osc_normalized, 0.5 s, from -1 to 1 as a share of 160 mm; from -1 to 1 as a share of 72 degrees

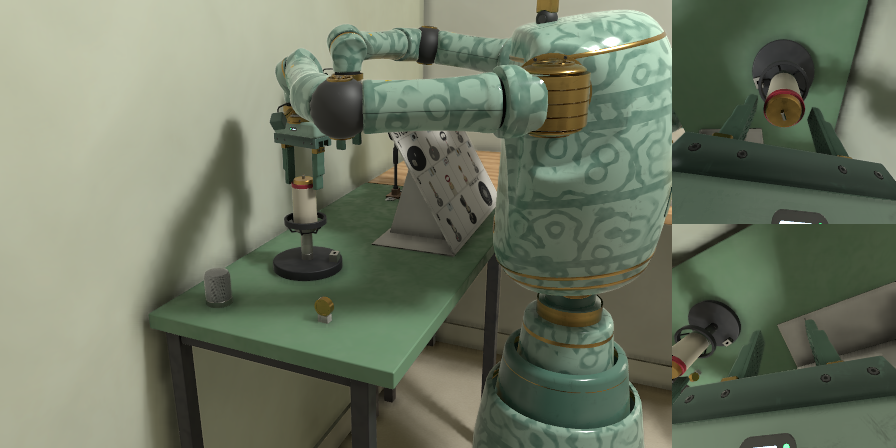R 487 -140 220, 0 1 -100, -34 -94 -1, 53. L 526 77 187, 1 1 -100, 90 -43 0, 65. Base. Camera 124 1265 528, 26 -91 -33, -96 -26 -3

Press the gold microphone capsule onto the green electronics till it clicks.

[0.000, 0.000, 0.000, 0.000, 0.000, 0.000, 0.04, -0.073, 0.167, 0.200, -0.001, 0.001, 0.036, -0.13, 0.000, 0.000, 0.000]
